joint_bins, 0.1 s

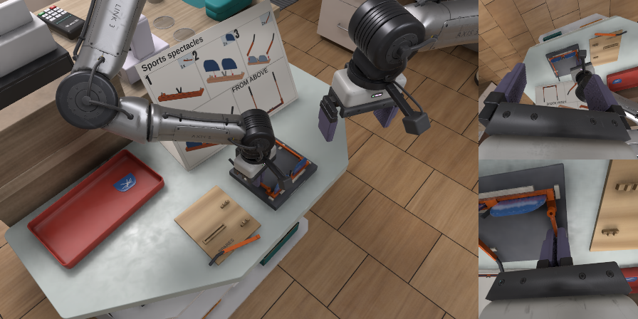R joints 46 39 -98 111 43 -72 -131, 322 -148 47, 0 0 -100, 55 -83 0, 3. L joints 77 16 -82 104 78 -97 87, 449 -15 340, 0 0 -100, 0 -100 0, 94. Torso joints 505. Base. Camera 801 -312 807, -58 15 -80, 28 96 -2

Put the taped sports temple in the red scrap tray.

129 128 128 129 129 127 128 1 128 128 128 128 128 128 128 255 128 128 128 128
